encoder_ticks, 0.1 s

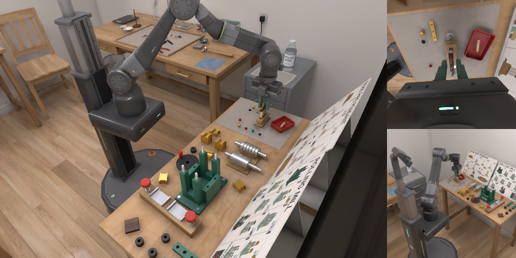R joints -22 53 59 0 68 -59, 666 176 88, 0 0 -100, 99 -16 0, 22. Torso joints 413. Base. Camera 900 -751 753, -42 64 -64, 87 49 -7
1797,2646,2722,2048,2827,1380,22,413,0,0,2048

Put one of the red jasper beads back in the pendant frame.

1797,2639,2717,2048,2838,1379,22,413,0,0,2048
